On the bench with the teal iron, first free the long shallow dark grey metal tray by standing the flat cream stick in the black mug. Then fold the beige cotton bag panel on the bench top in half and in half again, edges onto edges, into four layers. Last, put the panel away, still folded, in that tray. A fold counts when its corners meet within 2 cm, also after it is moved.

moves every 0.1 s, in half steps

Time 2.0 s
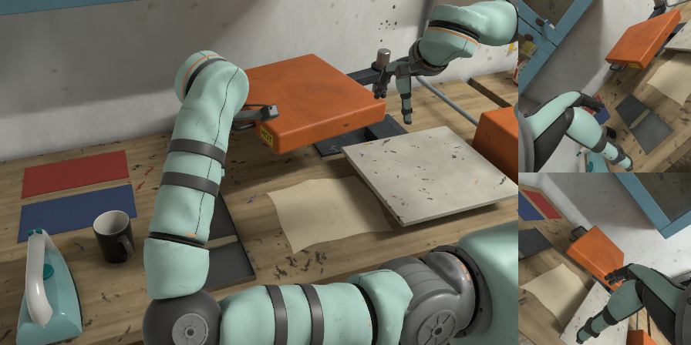C538 R560613448500600500468500595081t513490603i518589604m503590605e642569441 L480615411500600500531500405081t513510603i518411604m503410605e478617333

R503498498 L503496498
Lm500501500
Li498500500m500516499
Li497500500m500537488
Li496500500m501547468
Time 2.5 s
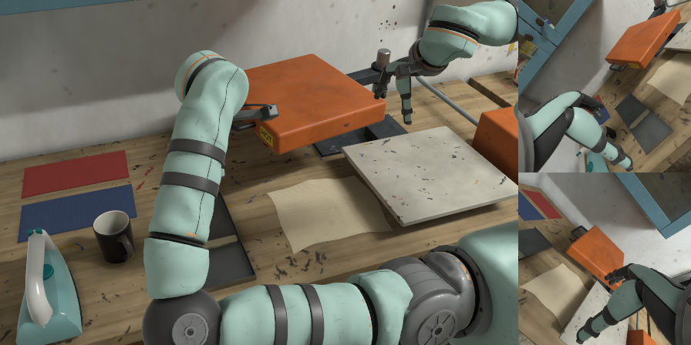C538 R560613448500600500468500595081t513490603i518589604m503590605e642569441 L480615411500600500531500405073t513510603i516411604m503438599e478617333

Li497500500m502536463
Lm501516473
Li499500500
Lm500501494
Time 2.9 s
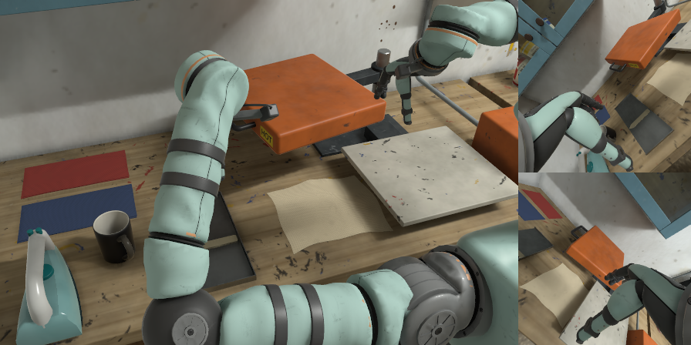C538 R560613448500600500468500595081t513490603i518589604m503590605e642569441 L480615411500600500531500405061t513511603i513411604m505463567e478617333

Li500501500m500500496
L502510508t500494501i500506501
L503534520t500491500i500511497
L501558532t500488495i500515489
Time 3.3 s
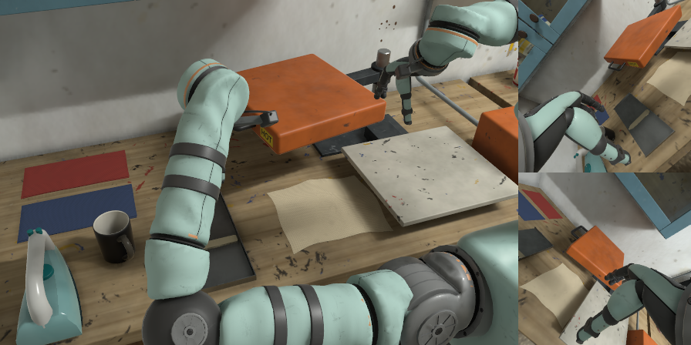C538 R560613448500600500468500595081t513490603i518589604m503590605e642569441 L479621415500600500531500405049t513503604i513421604m505463563e478618333

L500574542t500487488i500513487
L500584549t500489487i500510490
L499588552t500489491i500508496
L502590553t500491496i500503499
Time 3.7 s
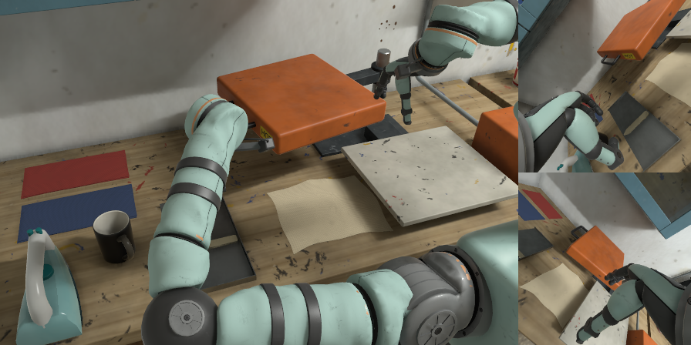C538 R560613448500600500468500595081t513490603i518589604m503590605e642569441 L479638425500600499532499405029t513490592i513434592m505463563e477619334

L502590553t500497499i500504500
L502588553t500497500i500501500
L498588550t500496499i501506498m500500499e537374557
R504496500 L495586550503498501500t500499500i500501500e548376590
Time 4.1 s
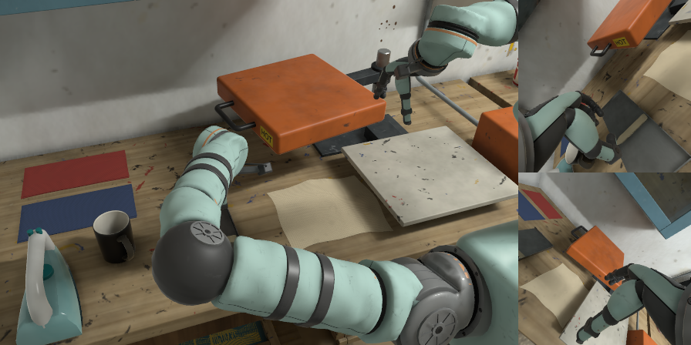C538 R560613448500600500468500595081t513490603i518589604m503590605e642569441 L478661438500600499532499405020t513484591i514439591m505463562e481601342

L497586553t500498499i500504499e541424613
L500590554503500501500t501492498i501508498m500500498e527474617
L499592552t501500500i500498500m500500501e514512607
L500592542m500500501e504536591
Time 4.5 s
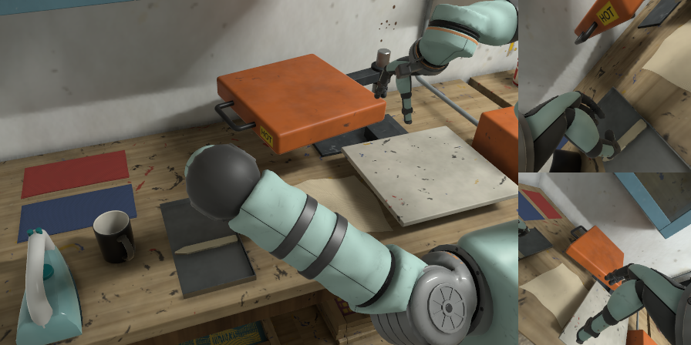C538 R561613448500600500468500595081t513490603i518589604m503590605e642569441 L477682450500600499532500405016t514480590i514442590m505463562e488592366

L503594531t500504501e499550575
L503580520
L502560508
L503536501
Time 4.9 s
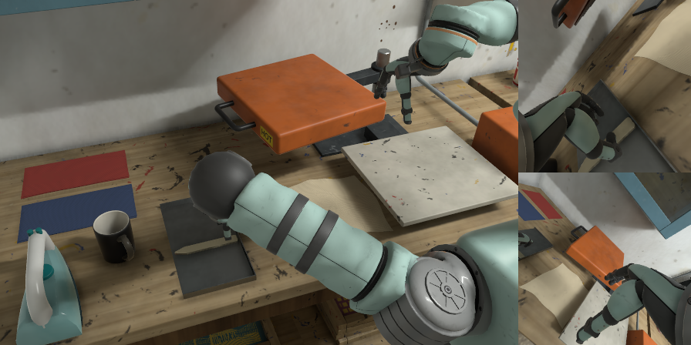C538 R560613448500600500468500595081t513490603i518589604m503590605e642569441 L477698453500600500532500405020t514483590i514438591m505463562e487603378

L502512499
hold
L503496498500500500500
hold
hold
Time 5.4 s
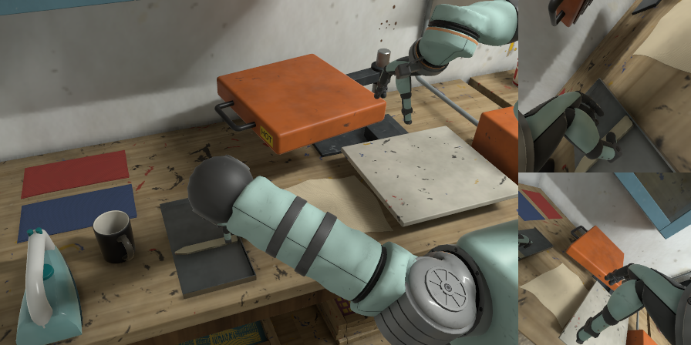C538 R561613448500600500468500595081t513490603i518589604m503590605e642569441 L477699453500600500532500405020t514483590i514438591m505463562e486604378

R502502499
R502508499e498506497 L502494499e502500503
R503516501e500510496 Le503502501
R503524501e499520498 Le500506496
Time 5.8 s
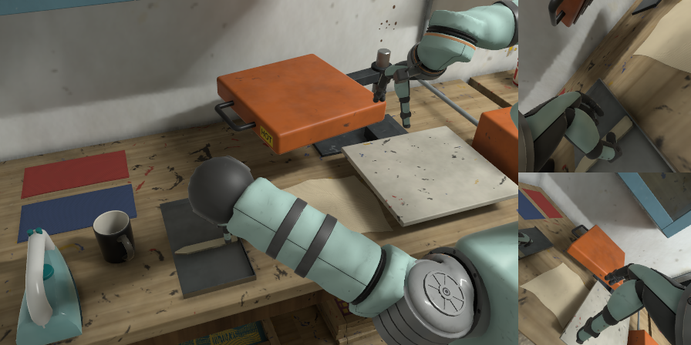C538 R560616448500600500468500595081t513490603i518589604m503590605e642570441 L477699453500600500532500405020t514483590i514438591m505463562e486605378

R503528501e498526501 Le500508493
R503532498e498530504 Le499512491
R503530498e498532504 Le498514489
R505528497e498530504 Le498516489
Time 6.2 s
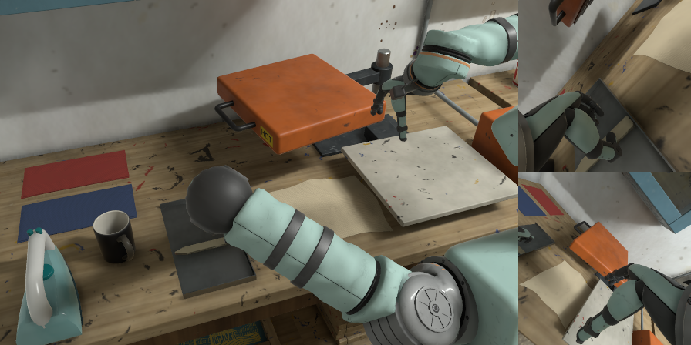C538 R560624449500600500468500595081t513490603i518589604m503590605e642576441 L477699454500600500532500405020t514483590i514438591m505463562e486607375

R504524495e498526501 L503496498e498516492
R504516495e497520499 L503496498e499514494
R504508495e499512498 L503498498e499512498
hold
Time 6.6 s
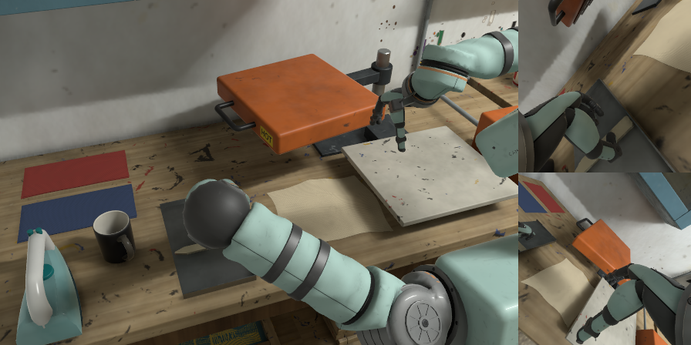C538 R560628448500600500468500595081t513490603i518589604m503590605e642581441 L477699454500600500532500405020t514483590i514438591m505463562e485611372

R503496498
hold
L503498498
hold
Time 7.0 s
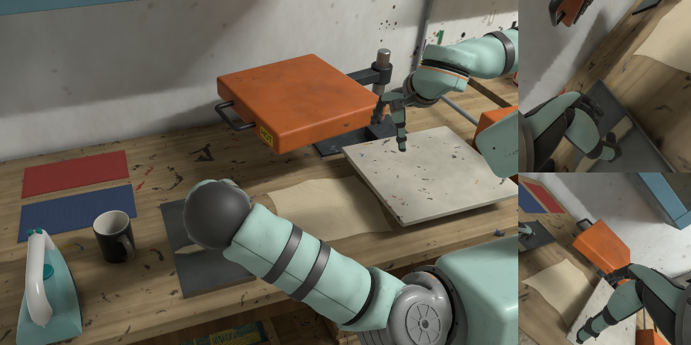C538 R560628448500600500468500595081t513490603i518589604m503590605e642580441 L477699454500600500532500405020t514483590i514438591m505463562e485611372

L503502498
L503516498
R503498498 L505530497500502500500
L505532497
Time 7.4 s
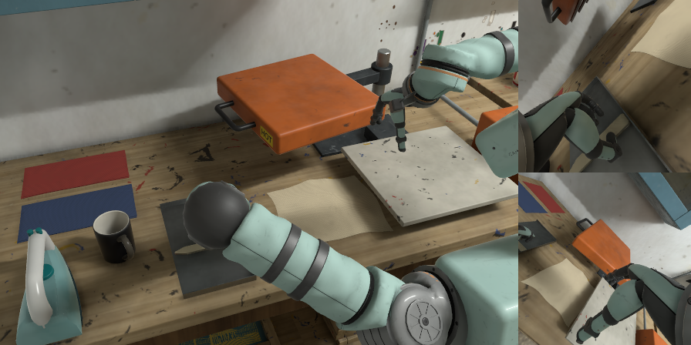C538 R560628448500600500468500595081t513490603i518589604m503590605e642580441 L478703453500600500531500405020t514483590i514438591m505463562e484613374

L502528496
L501522497
L503516498
Li500500501
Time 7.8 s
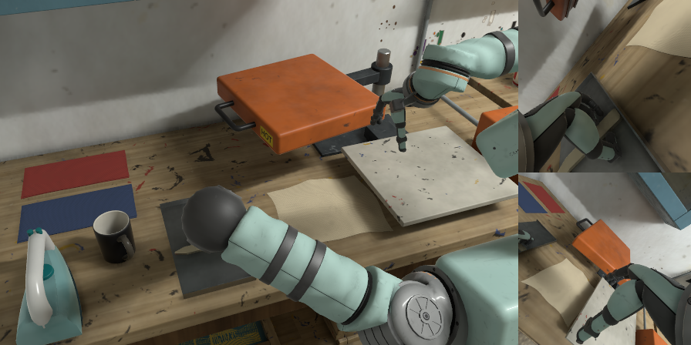C538 R561628448500600500468500595081t513490603i518589604m503590605e642580441 L478708453500600500531501405020t513483590i514438590m505463562e483616375

L502510499i500500502
hold
Lt501501502
Lt501499501i500501502
Lt501496501i500503502
hold
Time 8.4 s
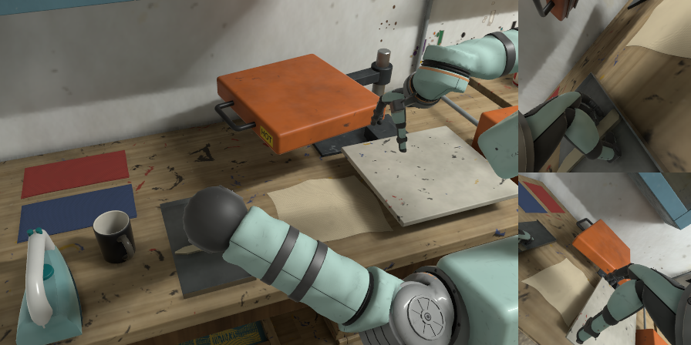C538 R561628448500600500468500595081t513490603i518589604m503590605e642581441 L478708453500600501531501405020t513483589i514438590m505463562e483616376

Li500504502
Li500504502
hold
Lt501502501i500503502
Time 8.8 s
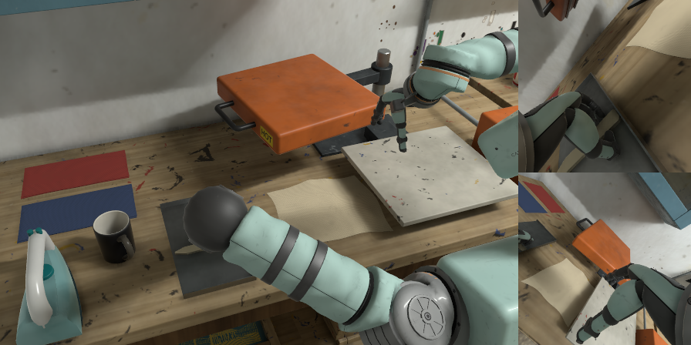C538 R561628448500600500468500595081t513490603i518589604m503590605e642581441 L478708454500600501531501405015t513480589i514442590m505463562e483616376

Li500503502
hold
Li500503502
Li500503502
Li500503502
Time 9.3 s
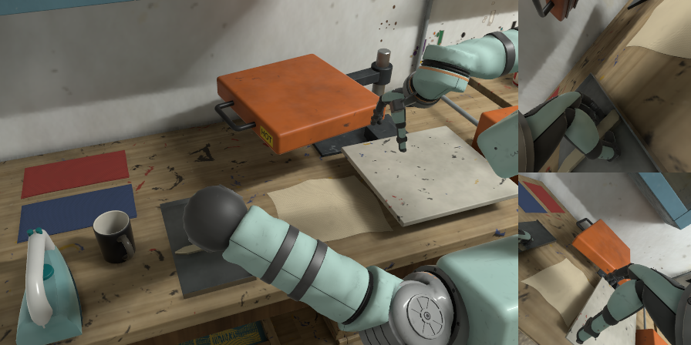C538 R561628448500600500468500595081t513490603i518589604m503590605e642581441 L478708454500600501531501405014t513481589i515446590m505463562e483616376

Li500503502
Li500503502
Li500503502
Li500503502
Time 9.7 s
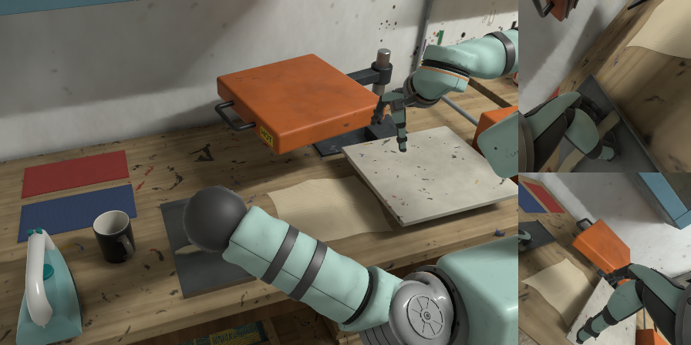C538 R561628448500600500468500595081t513490603i518589604m503590605e642581441 L478708454500600501531501405014t513482589i515448590m505463562e483616376

hold
Li500503501
Li500499501
Lt501497500i500501500m500500499
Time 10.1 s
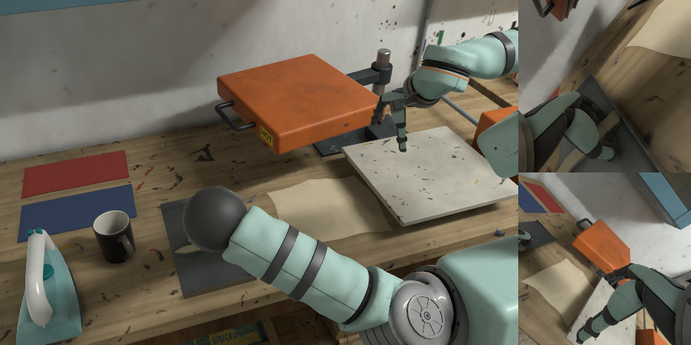C538 R561628448500600500468500595081t513490603i518589604m503590605e642581441 L478708454500600501531501405013t513482589i515449590m505463562e483616376

Lt502494500i501505499m500500497
Lt501492499i501508498
Lm500500497
Lt501493498i501509497m500500497
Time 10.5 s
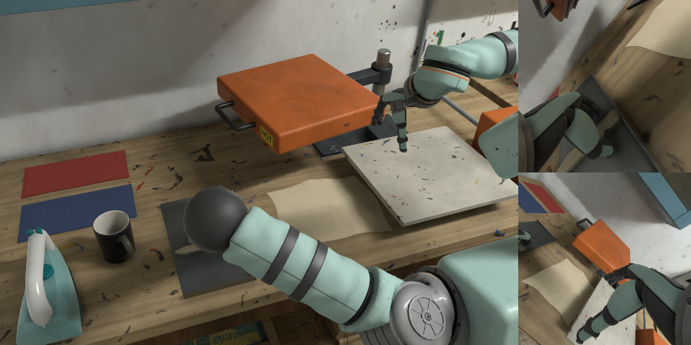C538 R561628448500600500468500595081t513490603i518589604m503590605e642581441 L478708453500600501531501405010t513478590i515447590m505463559e483616375

hold
hold
L498494497m500500497
L498476497500498500500
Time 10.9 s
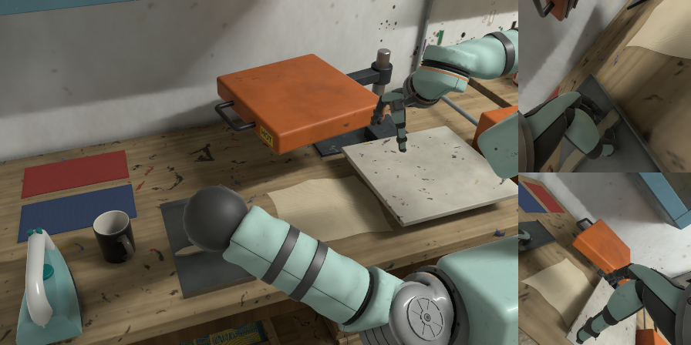C538 R560628448500600500468500595081t513490603i518589604m503590605e642581441 L478707453500600500531500405010t514477591i515447591m505463556e484615375

L499448498507494496500
L502428496516490492500m501500498
L499422491524488490500
L488424488526484489500m500499498
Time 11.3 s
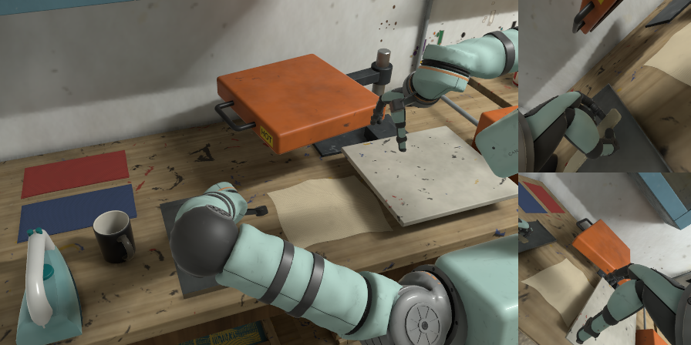C538 R561628448500600500468500595081t513490603i518589604m503590605e642580441 L477692453506599514539511409010t514477591i515447592m506463553e481614363

L473432491528482488500
L461440491529484487500
L458442488528484488500
L457442487528482488500
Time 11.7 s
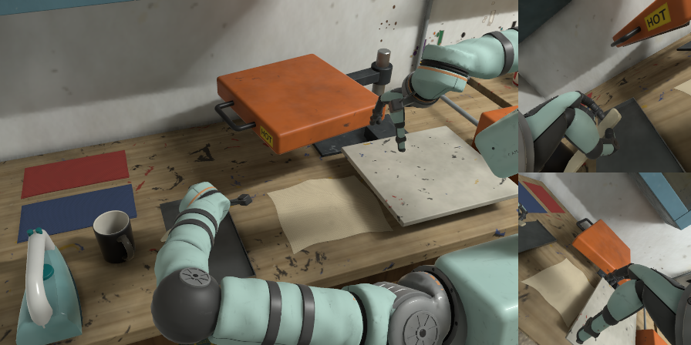C538 R560628448500600500468500595081t513490603i518589604m503590605e642581441 L468679451513592536553525419010t514477591i515447592m505462552e477625346

L458442486529482487500e494552452
L458442486529484487500e499540461
L458444486528484488500e500538469
L459450487528482488500e500538474
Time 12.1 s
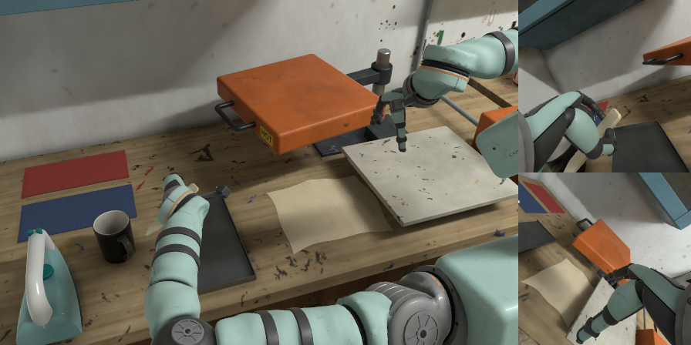C538 R561628448500600500468500595081t513490603i518589604m503590605e642580441 L459668450516582555564534431010t514477591i515447592m505462552e476636336

L460456489529482487500
L462462488529482487500
L465468489528482488500
L466474490528484488500
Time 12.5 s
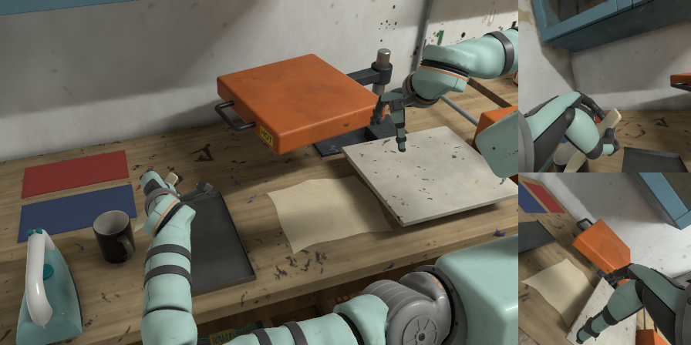C538 R560628448500600500468500595081t513490603i518589604m503590605e642580441 L450659448515567573576539449010t514477591i515447592m505462552e476646331

L468480489529484487500
L469484488529482487500
L470486490528482488500
L469484491528482488500
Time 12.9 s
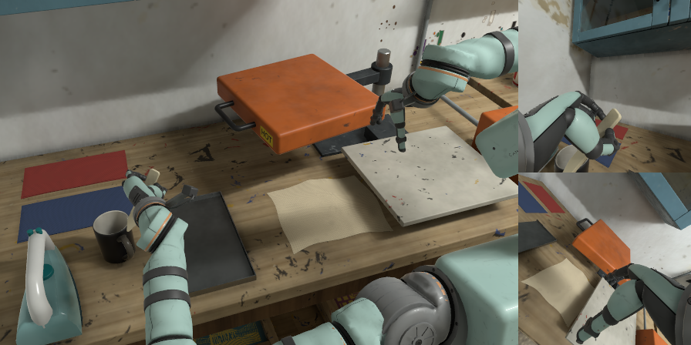C538 R560628448500600500468500595081t513490603i518589604m503590605e642580441 L441655446509545589587540471010t514477591i515447592m505462552e477661331

L469484491529482487500
L470486490529482487500
L471486492529484489500t499494497i502510495
L470486493528484488500
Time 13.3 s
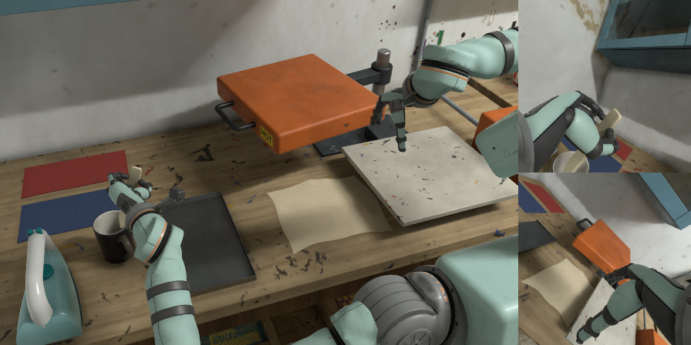C538 R560628448500600500468500595081t513490603i518589604m503590605e642580441 L433652445501524597593535491010t514477591i515447592m505462552e481679337

L470484493529482487500
L471484492529482487500
L471486492528482488500
L472488493526484489500
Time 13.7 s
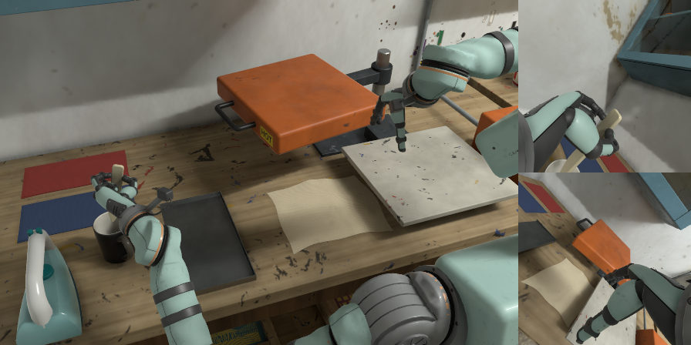C538 R560628448500600500468500595081t513490603i518589604m503590605e642580441 L427649444491506599596526507010t514477591i515447592m505462552e486692349

L481500495519488493500
L491512496511492495500
L498508497
hold
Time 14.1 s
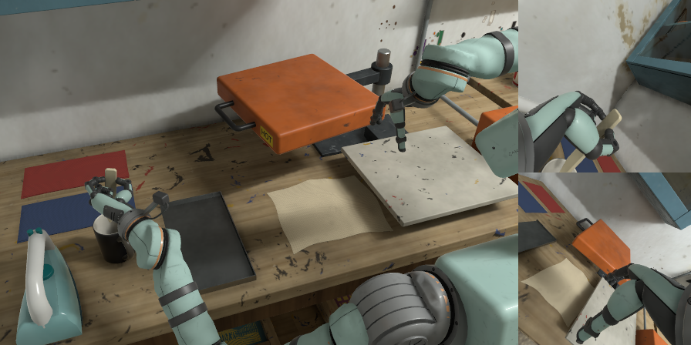C538 R560628448500600500468500595081t513490603i518589604m503590605e642580441 L423651443485496599597520516010t514477591i515447592m505462552e490698355

hold
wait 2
L503494498
L505492497
hold
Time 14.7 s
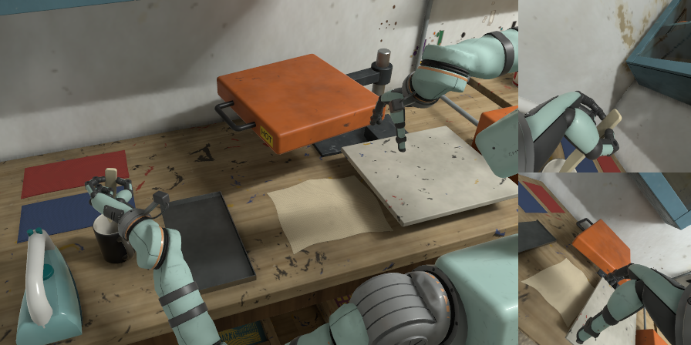C538 R560628448500600500468500595081t513490603i518589604m503590605e642580441 L423650443485496599597520516010t513477591i515447592m505462552e490698355

hold
L504500500508500502500
L504508500515502502500
L501526502514504503500
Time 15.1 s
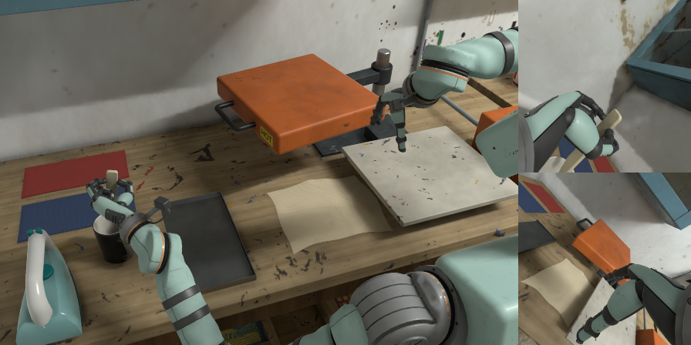C538 R560628448500600500468500595081t513490603i518589604m503590605e642580441 L424652443486489598597520516010t513477591i515447592m505462552e492701356

L498540501509502504500
L497548502506500501500
L497554502
L497554502
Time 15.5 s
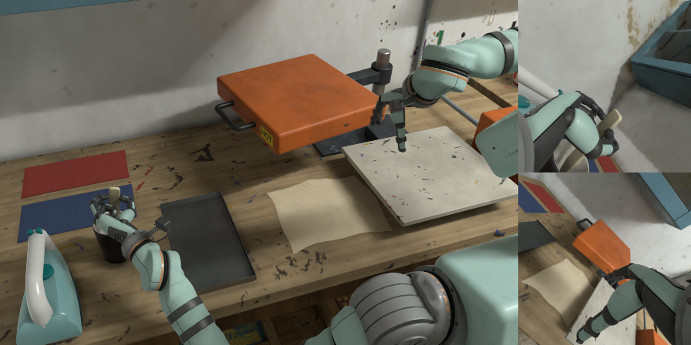C538 R560628448500600500468500595081t513490603i518589604m503590605e642580441 L422664444486486598596521516010t513477591i515447592m505462552e497706357

L497552502
L497546502
L498538501
L500528500
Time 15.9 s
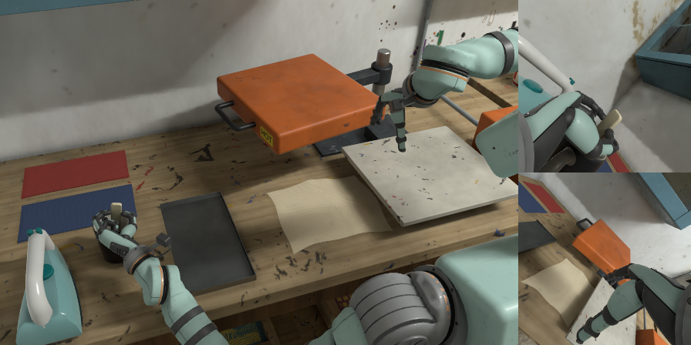C538 R560628448500600500468500595081t513490603i518589604m503590605e642580441 L421675444486486598596521516010t513477591i515447592m505462552e500708357

L501516502
L503506501
L502500499
hold
